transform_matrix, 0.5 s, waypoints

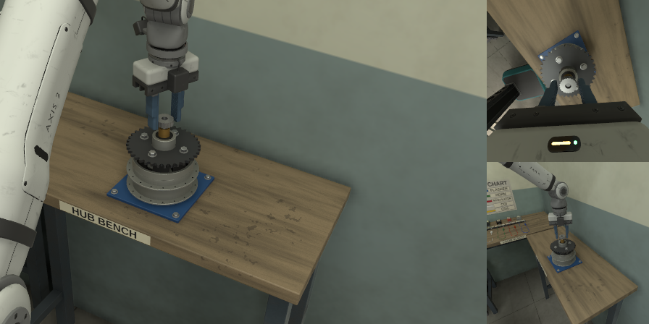R 622 261 986, 0 0 -100, 98 -19 0, 41. Camera -81 -366 1581, 69 43 -59, 59 -80 11
matrix: 0.188 0.982 -0.003 0.622 0.982 -0.188 -0.002 0.261 -0.003 -0.003 -1.000 0.986; gripper: 0.041

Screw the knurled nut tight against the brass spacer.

matrix: -0.801 0.599 0.001 0.622 0.599 0.801 -0.004 0.261 -0.003 -0.003 -1.000 0.986
